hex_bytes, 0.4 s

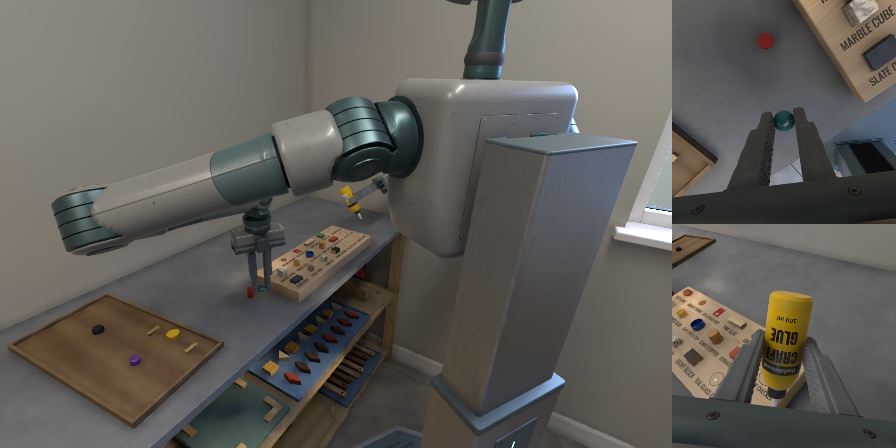R 71 453 1281, -85 49 -19, -5 28 96, 42. L -190 526 782, -1 100 -1, 88 1 48, 23. Base. Camera 614, 1 40 92, 100 -2 0

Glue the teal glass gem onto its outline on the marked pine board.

7FE8027FD800800800B3AA39C2E81A800800800DC5800800800
